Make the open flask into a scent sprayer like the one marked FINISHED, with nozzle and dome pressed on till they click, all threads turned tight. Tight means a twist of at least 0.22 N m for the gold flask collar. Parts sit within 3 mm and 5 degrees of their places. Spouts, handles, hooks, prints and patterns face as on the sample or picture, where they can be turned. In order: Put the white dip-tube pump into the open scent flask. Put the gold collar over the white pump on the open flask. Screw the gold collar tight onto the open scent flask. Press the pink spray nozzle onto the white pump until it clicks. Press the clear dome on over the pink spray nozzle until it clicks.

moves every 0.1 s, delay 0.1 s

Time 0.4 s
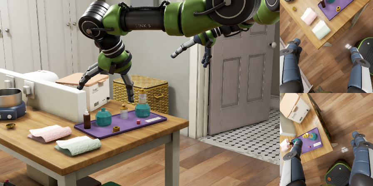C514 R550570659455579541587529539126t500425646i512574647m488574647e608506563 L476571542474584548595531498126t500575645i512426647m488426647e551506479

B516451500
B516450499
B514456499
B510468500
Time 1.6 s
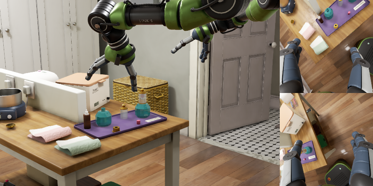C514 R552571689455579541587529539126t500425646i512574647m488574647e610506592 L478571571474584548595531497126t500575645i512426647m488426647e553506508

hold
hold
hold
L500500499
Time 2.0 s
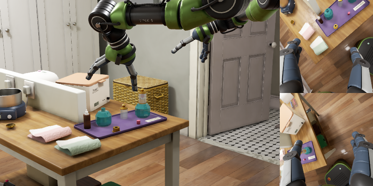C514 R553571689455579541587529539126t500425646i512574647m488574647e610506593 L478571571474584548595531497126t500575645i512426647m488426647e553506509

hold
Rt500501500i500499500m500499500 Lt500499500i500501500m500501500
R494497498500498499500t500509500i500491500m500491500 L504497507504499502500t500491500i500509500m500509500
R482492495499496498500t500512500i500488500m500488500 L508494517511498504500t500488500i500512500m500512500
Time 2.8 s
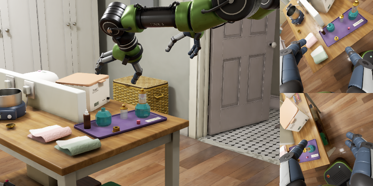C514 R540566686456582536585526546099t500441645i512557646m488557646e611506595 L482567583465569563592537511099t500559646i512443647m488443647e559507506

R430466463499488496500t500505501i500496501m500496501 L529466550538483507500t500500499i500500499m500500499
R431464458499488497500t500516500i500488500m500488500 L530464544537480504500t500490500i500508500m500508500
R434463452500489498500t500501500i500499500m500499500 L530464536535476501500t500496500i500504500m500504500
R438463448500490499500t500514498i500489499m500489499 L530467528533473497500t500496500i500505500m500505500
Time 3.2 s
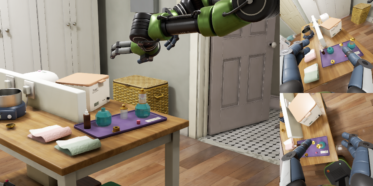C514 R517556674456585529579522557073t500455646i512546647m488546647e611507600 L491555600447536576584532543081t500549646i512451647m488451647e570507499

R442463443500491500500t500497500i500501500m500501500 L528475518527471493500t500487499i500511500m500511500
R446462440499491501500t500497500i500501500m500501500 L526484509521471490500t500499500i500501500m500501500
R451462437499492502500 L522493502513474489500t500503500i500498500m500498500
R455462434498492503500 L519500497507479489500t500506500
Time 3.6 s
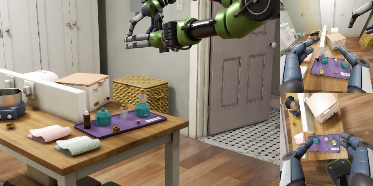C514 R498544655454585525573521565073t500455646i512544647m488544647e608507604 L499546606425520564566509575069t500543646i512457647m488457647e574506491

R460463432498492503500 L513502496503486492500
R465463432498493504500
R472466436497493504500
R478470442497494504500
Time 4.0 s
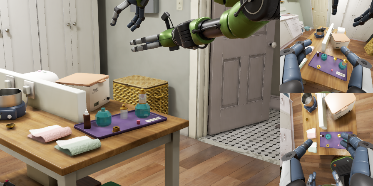C514 R484532633450584519567524570074t500454646i512545647m488545647e604507606 L503547605418524552554501584077t500547646i512454647m488454647e573505487

R484475452497495503500
R489481462498497503500
R494487474498498502500
hold
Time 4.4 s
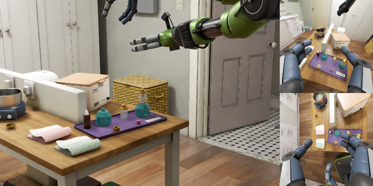C514 R478524618446583515563528573074t500454646i512545647m488545647e601507606 L503547605418524552554501584077t500547645i512454647m488454647e573505487

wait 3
R501499500
hold
R501498499
R502498499 L502499499
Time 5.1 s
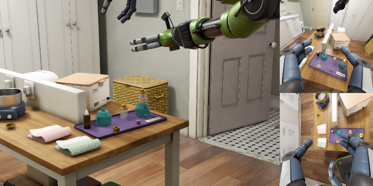C514 R478523615445583513562529573074t500454646i512545647m488545647e601507606 L503547605418524552554501584077t500547645i512454647m488454647e573505487

hold
hold
hold
hold
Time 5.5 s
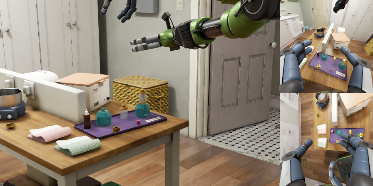C514 R478522615445583513562529573074t500454646i512545647m488545647e601507606 L503547605418524552554501584077t500547645i512454647m488454647e573505487

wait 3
R501501500 L501500500
R501504500e499504500 L501504500e500505500
R501509500e499510500 L501509500e500510500
R501515499e499517500 L501515499e500517500
R501521499e499522500 L501521499e500522500
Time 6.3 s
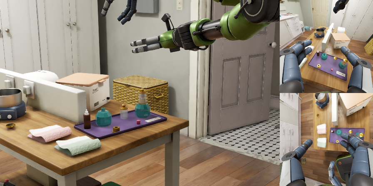C514 R478524615445583513562529573074t500454646i512545647m488545647e601508606 L503549605418524552554501584077t500547645i512454647m488454647e573507487

R501526499e500525500 L501527499e500526501
R501531500e501527500 L501532500e499527502
R501532500e501527500 L501532500e499528502
R501530500e500527500 L501530500e499528501
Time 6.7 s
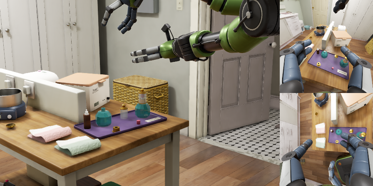C514 R478533615445583513562529573074t500454646i512545647m488545647e601516606 L503558605418524552554501584077t500547645i512454647m488454647e573514487

R501527499e500527500 L501528500e500528501
R501526499e500527500 L501527500e500527500
R501527499e500527500 L501527499e500527501
R501526500e499527500 L501526499e500527500
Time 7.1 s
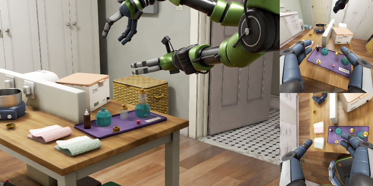C514 R478543615445583513562529573074t500454646i512545647m488545647e601525606 L503568605418524552554501584077t500547645i512454647m488454647e572523487

R501527500e500527500 L501527499e500527500
R501526500e499527500 L501526500e500527500
R501525500e499527500 L501526500e500527500
R501526499e499527500 L501526500e500527500
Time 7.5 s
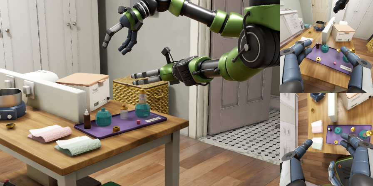C514 R478552615445583513562529573074t500454646i512545647m488545647e601533606 L503577605418524552554501584077t500547645i512454647m488454647e572532487

R501525499e499527500 L501526500e500527500
R501526499e499527500 L501527500e500527500
R501526500e499527500 L501527500e500527500
R501527500e500527500 L501527499e500527500
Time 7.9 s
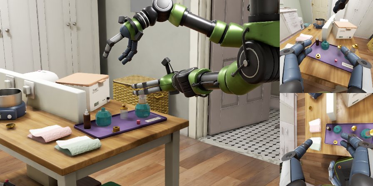C514 R478561615445583513562529573074t500454646i512545647m488545647e601542606 L503586605418524552554501584077t500547645i512454647m488454647e572541487

R501526500e499527500 L501526499e500527500
R501527499e500527500 L501527499e500527500
R501526499e499527500 L501526500e500527500
R501526499e499527500 L501526500e500527500
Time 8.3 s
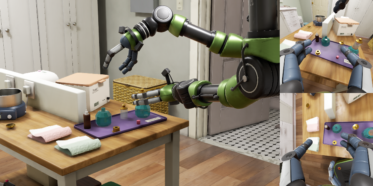C514 R478570615445583513562529573074t500454646i512545647m488545647e601551606 L503595605418524552554501584077t500547645i512454647m488454647e572550487

R501526500e499527500 L501526500e500527500
R500525500e499527500 L501526500e500527500
R500523500e498527500 L501524500e500527499
R501519500e498526500 L501519500e501526498
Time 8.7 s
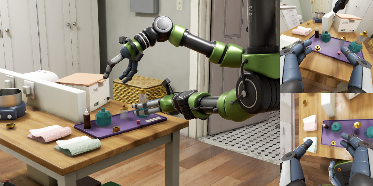C514 R478579615445583513562529573074t500454646i512545647m488545647e601560606 L503603605418524552554501584077t500547645i512454647m488454647e572559487

R501513500e498519500 L501513499e501519498
hold
hold
hold
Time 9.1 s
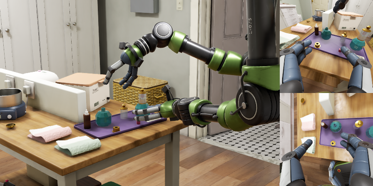C514 R478583615445583513562529573074t500454646i512545647m488545647e601567606 L503608605418524552554501584077t500547645i512454647m488454647e573566487

L500500500
hold
hold
R501500499
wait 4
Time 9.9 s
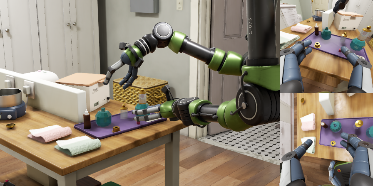C514 R478583615445583513562529573074t500454646i512545647m488545647e601567606 L503608605418524552554501584077t500547645i512454647m488454647e573566487

R491500501500500498500t500508500i500492500m500492500
R480502502500501494500t500512500i500488500m500488500
R464508503498502485500t500512500i500488500m500488500
R454517504497504475500t500512500i500488500m500488500
R449523505495505467500t500512500i500488500m500488500
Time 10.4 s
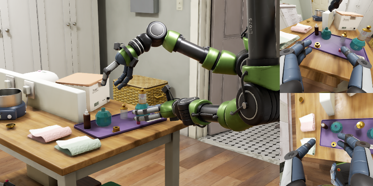C514 R473584616451586513564526572054t500464646i512535647m488535647e593566607 L503608605418524552554501584077t500547645i512454647m488454647e573566487

R450527505495506464500t500513500i500488500m500488500
R458528505496506467500t500504499i500497499m500497499
R467529503497505474500t500514495i500489497m500489497
R479526502498503483500t500503499i500498499m500498499
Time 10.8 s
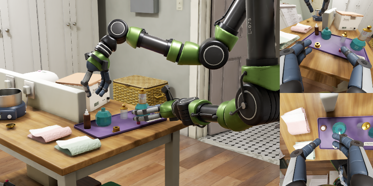C514 R457594618487599510574503567029t500477646i512523647m488523647e561555611 L503608605418524552554501584077t500547645i512454647m488454647e573566487

R489522501499502491500t500513496i500490498m500490498
R496514500t500497502i500500501m500500501
R499507500500500499500t500505499i500496499m500496499
R500502500t500514494i500488496m500488496
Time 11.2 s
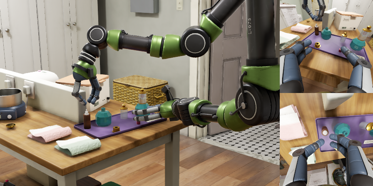C514 R451601618503600509576492565012t500486643i512516645m488516645e549546613 L503608605418524552554501584077t500547645i512454647m488454647e573566487

Rt500496502i500502501m500502501
hold
hold
hold
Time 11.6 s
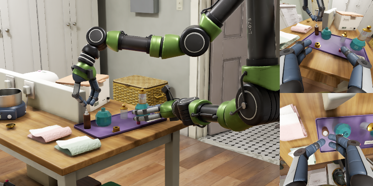C514 R451602618504600509576492565012t500486644i512515645m488515645e548546613 L503608605418524552554501584077t500547645i512454647m488454647e573566487

hold
hold
R500504500
R500509501
R500514501
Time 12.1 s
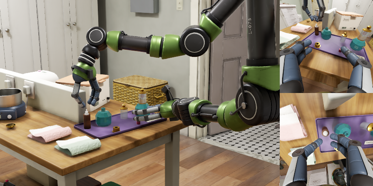C514 R451602618503600509576492565020t500481645i512518646m488518646e548546613 L503608605418524552554501584077t500547645i512454647m488454647e573566487

R500516501t500502500i500498500m500498500
R500516500t500503499i500499500m500499500
R501515500t500502500i500498500m500498500
R501510500t500502499
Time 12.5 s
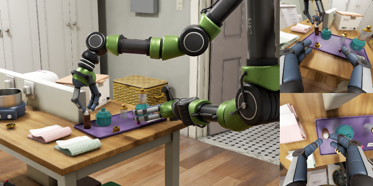C514 R451607619504600509576492565017t500483645i512517646m488517646e548545613 L503608605418524552554501584077t500547645i512454647m488454647e573566487

Rt500500501
Rt500502500i500499500m500499500
Ri500498501m500498501
Rt500505500i500496500m500496500
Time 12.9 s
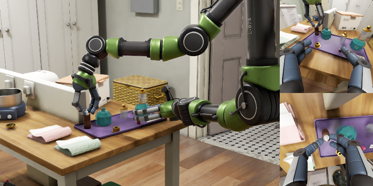C514 R451610619503600509576492565014t500485645i512515646m488515646e548545613 L503608605418524552554501584077t500547645i512454647m488454647e573566487

Ri500496500m500496500
Rt500504500i500495500m500495500
Ri500496500m500496500
Rt500499500i500498500m500495500
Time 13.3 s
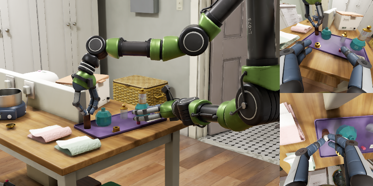C514 R451610619503600509576492565006t500488646i512511647m488511647e548545613 L503608605418524552554501584077t500547645i512454647m488454647e573566487

Ri500501500m500495500
Rm500495500
Rt500504499i500497499m500499499
Rt500506498i500495498m500499498
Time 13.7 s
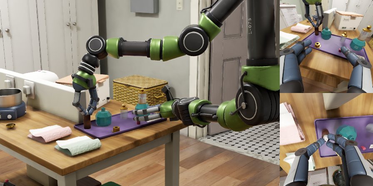C514 R451610619503600509576492565004t500487646i512512647m488506647e548545613 L503608605418524552554501584077t500547645i512454647m488454647e573566487

Rt500504499i500496499m500501499
Rm500501500
hold
R501499500500501500500
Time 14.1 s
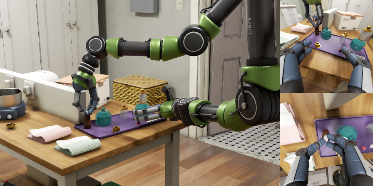C514 R451610618503600509576492565002t500489646i512511647m488506645e548545613 L503608605418524552554501584077t500547645i512454647m488454647e573566487

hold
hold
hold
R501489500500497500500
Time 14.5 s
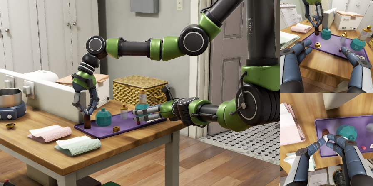C514 R451610618504600508576492564003t500489646i512510647m488506645e548545613 L503608605418524552554501584077t500547645i512454647m488454647e573566487

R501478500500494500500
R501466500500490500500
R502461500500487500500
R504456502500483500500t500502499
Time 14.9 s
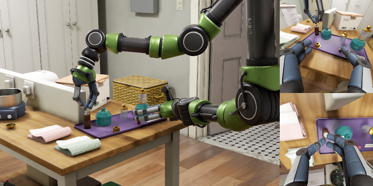C514 R451603619503600509571492570000t500491645i512509646m488506645e547545613 L503608605418524552554501584077t500547645i512454647m488454647e573566487

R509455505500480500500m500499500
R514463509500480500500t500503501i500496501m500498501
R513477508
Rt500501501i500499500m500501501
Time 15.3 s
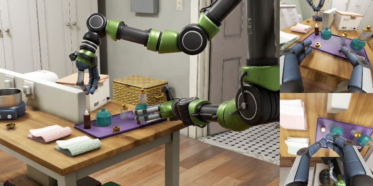C514 R453590620500600509555492583000t500493645i512506647m488505646e547545615 L503608605418524552554501584077t500547645i512454647m488454647e573566487

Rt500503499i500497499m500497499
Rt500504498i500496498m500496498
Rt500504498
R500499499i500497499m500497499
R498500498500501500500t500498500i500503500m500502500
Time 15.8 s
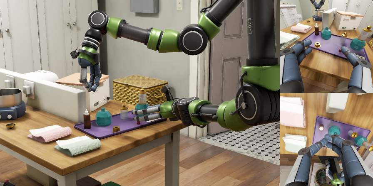C514 R455589621501600509552492585000t500495645i512504646m488504646e548545615 L503608605418524552554501584077t500547645i512454647m488454647e573566487

R495504496500503500500t500490501i500510501m500510501
R493514494500506500500t500487501i500513501m500514501
R492524493500508500500t500489500i500511500
R494530494500509500500t500494500
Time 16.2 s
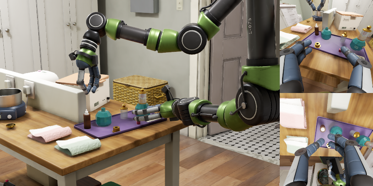C514 R453591620501600509556492583012t500485646i512514647m488514647e547544615 L503608605418524552554501584077t500547645i512454647m488454647e573566487

R496529496500508500500
R498524498500506501500
R500517499500504501500
hold
